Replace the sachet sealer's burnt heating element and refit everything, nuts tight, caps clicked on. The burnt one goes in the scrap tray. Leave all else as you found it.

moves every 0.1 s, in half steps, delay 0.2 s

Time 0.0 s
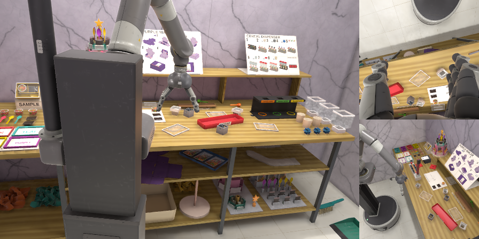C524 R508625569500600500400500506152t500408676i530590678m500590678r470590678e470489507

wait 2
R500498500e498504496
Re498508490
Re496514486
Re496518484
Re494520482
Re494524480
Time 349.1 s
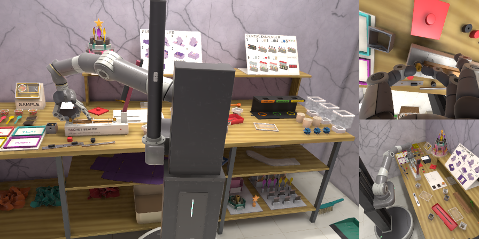C524 R363665602512599506588486545010t500482659i530594676m500515662r470595676e433574543

R500502500500550498500
R500500500500532498500
hold
hold
R502500500
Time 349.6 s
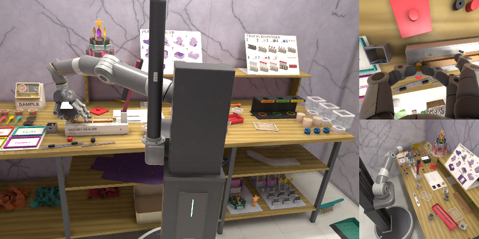C524 R363665602514599500599486506009t500482659i530594676m500515662r470595676e432578545

hold
Rt500510495m500482489
Rt500501500m500499500
Rt500498500m500501500
Rt500497500m500503500
Rt500496500m500505500
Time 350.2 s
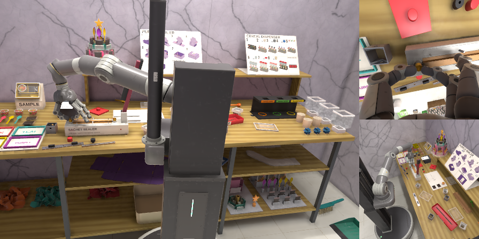C524 R363665602514599500599486506009t500482659i530594676m500515662r470595676e432578545

Rt500496500i500509496m500506500r500508496
R500500500t500498499i500517491m500503499r500517491
Ri500517490r500522486
Ri500516489r500518487
Ri500514489r500512490
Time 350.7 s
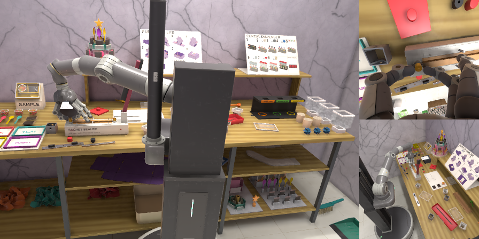C524 R363665602514599500599486506019t500478659i530603673m500520661r470603673e432578545

R500492498i500511492r500508494
R500480498i500507495
R500478500r500502498
hold
Rr500501499
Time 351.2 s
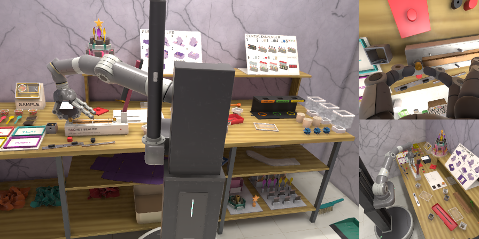C524 R363663602514599500599486506019t500478658i530624658m500520661r470625657e433577545

Rr500505496
Rr500505496
R514490498t500501500m500497499r500502498
R537474494t500503499i500498501m500494497r500498502e508446461
R560470488t500501500i500500499m500497499r500500499
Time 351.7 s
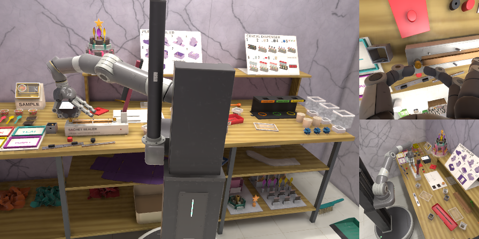C524 R363662602514599500599486506019t500478658i530624658m500520661r470625657e433577545

R576486484t500504499i500497503m500495498r500499501
R586500483t500500501i500502498m500502501r500503497
R597504480
R609502478
R619502479500494500500i500503497r500504496
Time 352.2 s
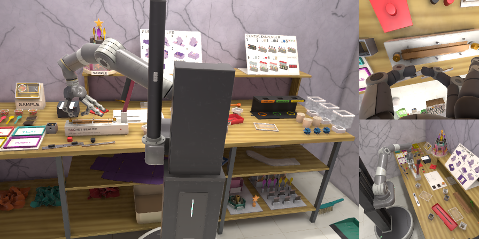C524 R380658599514599500599487506011t500480657i530624658m500515659r470621660e437558533

R621502481500486500500i500503497
R621500483498476500500i500503497
R620500487496466500500i500503497
R623502493496454500500i500506494
R625504499496444502500
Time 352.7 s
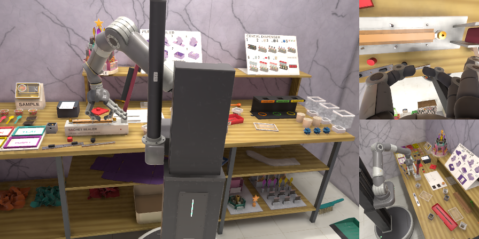C524 R416659593511599501597489520015t500480658i530618663m500518660r470622660e455532525

R621508501496438502500
R620514503496436502500
R618522507496438502500
R618526511498438504500
R609528512500442502500
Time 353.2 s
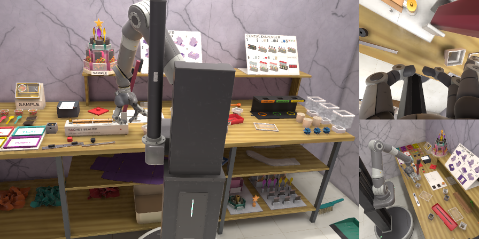C524 R446661593508600503575492565015t500480658i530619662m500518660r470622660e473520531

R595528510500448502500
R587528510500452500500
R581524511500456500500e530498535
R575522510500460502500e530500535
R574522508500460500500e534502538
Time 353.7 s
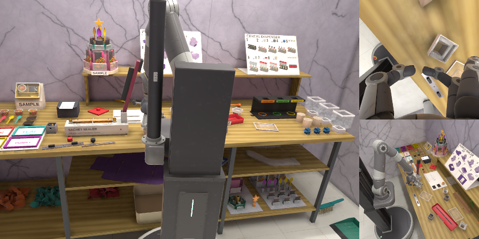C524 R475669596503600505531494595015t500480658i530619662m500518660r470622660e488515544

R573524510502460500500e534504540
R574524508502460500500e536506542
R564520507502464500500e540504539
R546514507502474500500
R528508503500486500500
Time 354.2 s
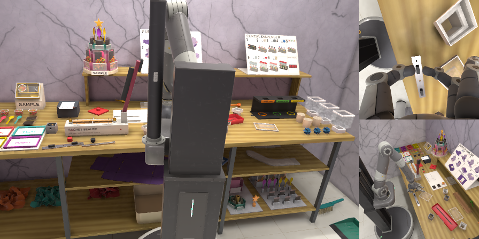C524 R496676598500600506492494599015t500480658i530619662m500518660r470622660e498516555

hold
hold
R500500500500500500500
R500500500
hold
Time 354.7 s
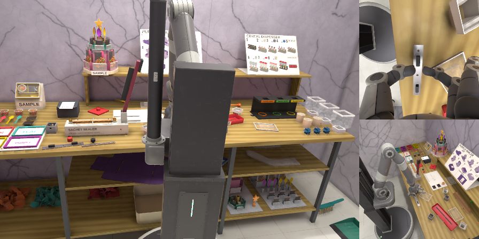C524 R503678599499600506479493598015t500480658i530619662m500518660r470622660e503516559

hold
R500510500500498500500
R500520500
R500524500
R500520500
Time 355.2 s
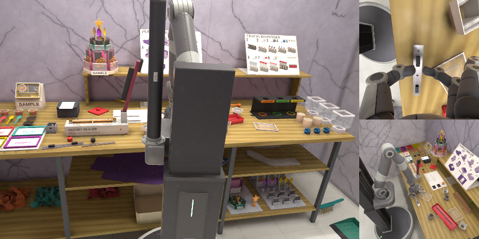C524 R503679599498600506478493597015t500480658i530619662m500518660r470622660e504517560

R500512500
hold
hold
hold
R502498500t500505499m500495500r500503497
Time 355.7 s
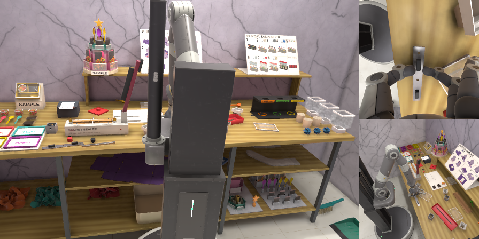C524 R503683599498600506478494597015t500480658i530619662m500518660r470622660e504519566

hold
R502500500t500505500m500495500
Rt500504500m500495500
Rt500503500m500495500
Rt500499500m500499500
R500498500t500502498i500504496m500495497r500502498
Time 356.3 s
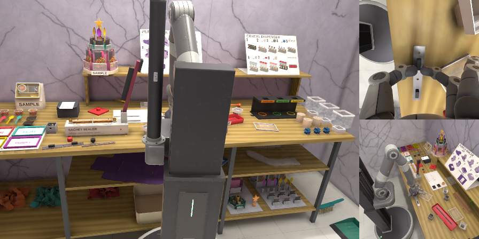C524 R503683599498600506478493597004t500485658i530619662m500512661r470621660e505519565

R500488500t500506496i500501500m500490493r500498501
R496474498t500508495i500497503m500486491r500495504
R477462489i500494505r500494505
R452456481t500510494i500492506m500486492r500495503
R421464469i500493505r500496502e475480437
R400474459i500496503r500496502e481486450
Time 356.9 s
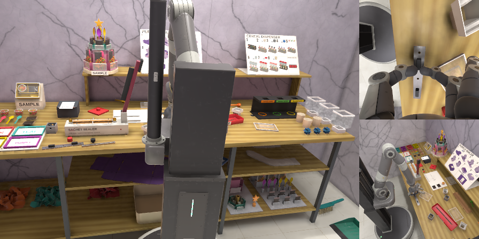C524 R501677598498600506478493597004t500484658i530616664m500511660r470613667e503516559

R394480458r500492505e482490458
R390478458i500501499r500492505e480494462
R390478456r500492504e474496461
R390478456e470500463
R390480456i500497502r500497501e469502466
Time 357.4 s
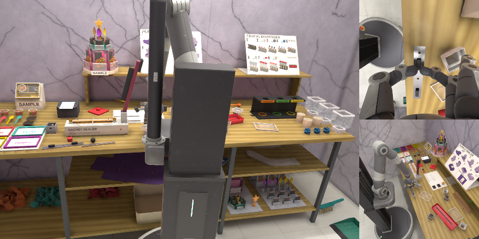C524 R471669586499600507478493597004t500484658i530608670m500511660r470602673e495512542

R390478456502500502500i500495503r500496502e469504470
R390478456e469506472
R392480456
R392480458
R390478458i500498501r500499500
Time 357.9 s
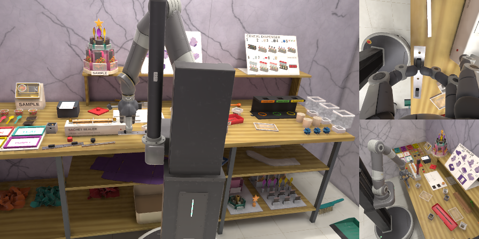C524 R440663574499600508478492597004t500484659i530604673m500511660r470596676e485514533

R390478456
R392478456
R390478458i500498501
R391482466500502500500
R400488499
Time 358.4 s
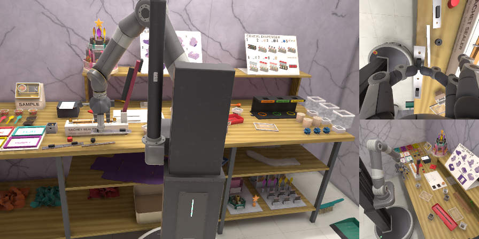C524 R409657562499600508478492597004t500484659i530602674m500511660r470594676e473519528

R415492537
R443496580
R466498607502500502500
R477500618
R479500620
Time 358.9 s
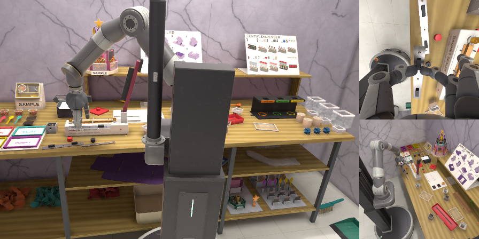C524 R387654571499600508479492597004t500484659i530600674m500511660r470594676e460529534

R479500618
R479502614
R483508603
R487514585
R493522548
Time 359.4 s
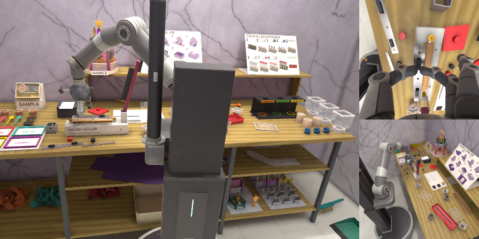C524 R380655603499600508479492597004t500484659i530600674m500511660r470594676e454542551

R498524514
R500516500
Re497500492
hold
hold
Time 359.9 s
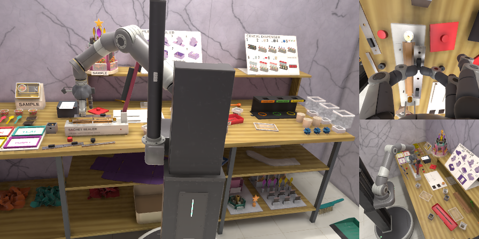C524 R379660612499600508479492597004t500484659i530600674m500511660r470594676e451547554

R500498498
R500498498
hold
hold
R502502498498500496500
R502504496497500492500
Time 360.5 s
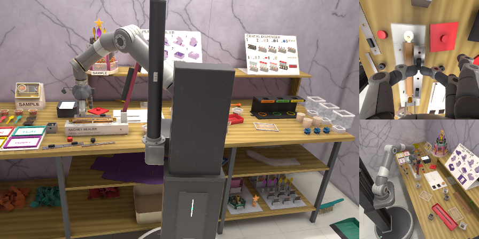C524 R379660612498600509479491597004t500484659i530600674m500511660r470594676e451547554

R500502498497500494500
R500500500
hold
hold
hold
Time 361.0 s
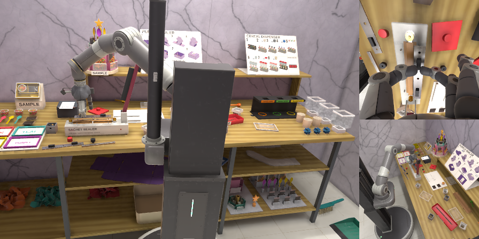C524 R379661612502600507479494598004t500484659i530600674m500511660r470594676e450549554

R502500502496500500500
R502502504494500499500
R502504504
R500504500498500500500
R500506498
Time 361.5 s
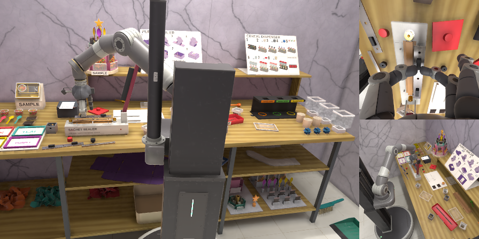C524 R379661612503600504479497598004t500484659i530600674m500511660r470594676e450550556

R500510500
R500512500
R502512500
R502510500
R502506502
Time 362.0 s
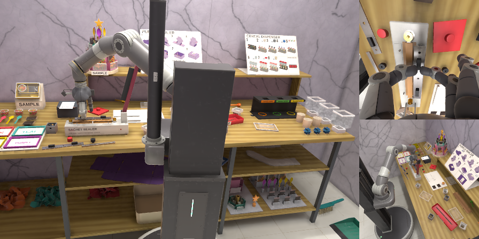C524 R379664612503600503479497598004t500484659i530600674m500511660r470594676e449551557

hold
hold
R502502500
R502504500
R502504500
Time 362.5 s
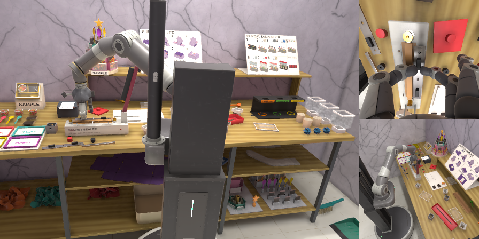C524 R379665612503600503479497598003t500484658i530600674m500511660r470594676e449552557

hold
hold
Rt500508495i500499500m500490495
Rt500503498m500496498
Rt500499500i500501500m500501500
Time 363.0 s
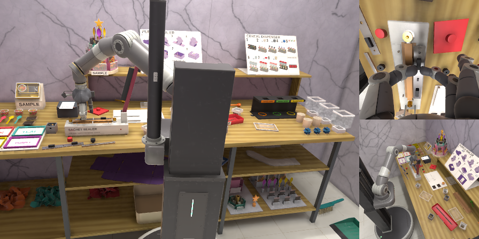C524 R379666612503600503479497598004t500485658i530600674m500511660r470594676e449552557

Rt500497500m500502500
Rt500496500m500504500
R498498498t500495500i500507495m500506500r500510495
Ri500511493r500519489
Rt500498500i500513491r500520488
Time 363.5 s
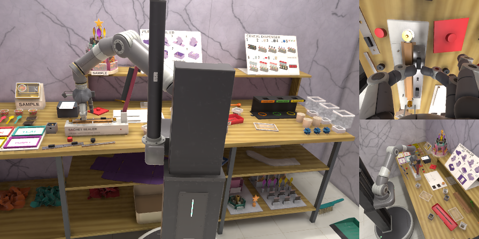C524 R380666612503600503479497598009t500482658i530601674m500514660r470595676e449552557

Ri500514490r500518488
Ri500512490r500512491
Ri500509493r500508494
R500488500i500505495
R500474500r500502498
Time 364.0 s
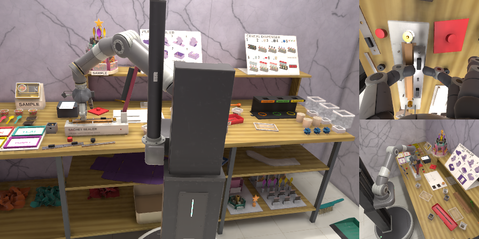C524 R379666612503600503479497598015t500479658i530620660m500518660r470621660e449552557

R500456500t500501500
R500440498i500501499
R495416489500498500500
R489406475i500501500
R474430445500494500500
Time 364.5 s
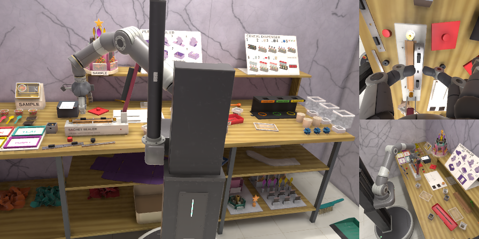C524 R379651611502600504478497598015t500480658i530624657m500518660r470624657e452546555

R461472419502492502500
R454522408502492502500
R455558411500490500500
R459578417500490500500
R461582419502492502500
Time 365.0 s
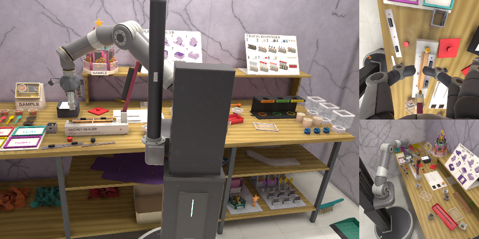C524 R370646593501600505472496596015t500480658i530625657m500518660r470624657e452542546

R461582419502492504500
R460580421502492504500
R464574428502492504500
R469564436
R479544455500496502500
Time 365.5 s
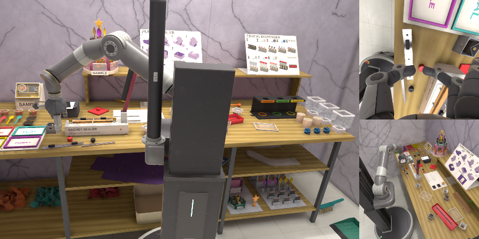C524 R358669571499600506465494593015t500480658i530625657m500518660r470624657e442552538

R489526475500496502500
R495510489
hold
hold
hold
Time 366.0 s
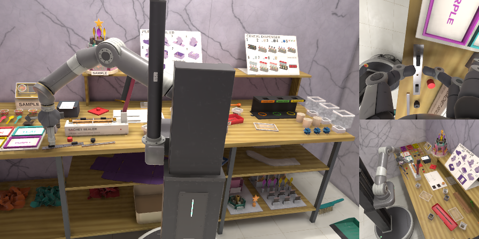C524 R354678562497600506462493592015t500480658i530625657m500518660r470624657e437558534

hold
R500510500
R500520500
R500522500
R500518500
R502512502
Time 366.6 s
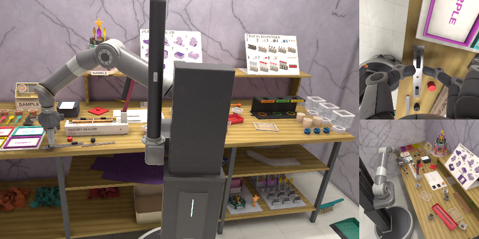C524 R354681562497600506462493592015t500480658i530625657m500518660r470624657e437559534

hold
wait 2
R500500500
Rt500504500m500496500
Rt500505500m500495500
R500500498t500505500m500495500
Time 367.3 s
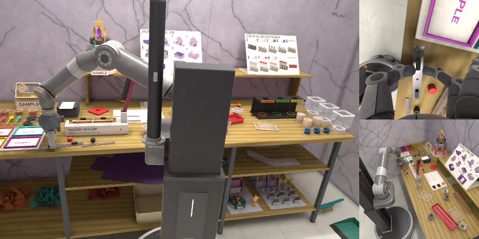C524 R354683562497600506462493592015t500480658i530625657m500518660r470624657e436561534

Rt500504500m500495500
R498500498t500504500m500495500
Rt500501500m500498500
Rt500502497i500499501m500494496r500498502
R502500500t500505496i500495504m500489493r500494505
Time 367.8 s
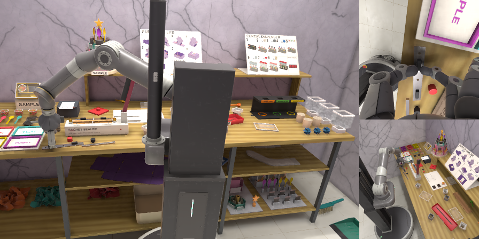C524 R354683562497600506462493592004t500485659i530625657m500512661r470624657e436561534

Rt500508494i500491508m500485490r500493506
Rm500486491r500492506
Rt500509495i500492506m500485491r500492506
Ri500492506r500492506
Ri500492506r500492505
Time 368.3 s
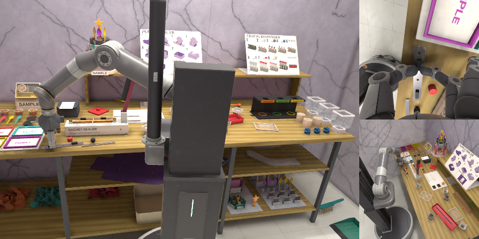C524 R354683562497600506462493592004t500485658i530617663m500512661r470617663e436561534

R500498500i500493505r500492505
R500488500i500497502r500492505
R500472500r500492505
R502444502r500492504
R504420504
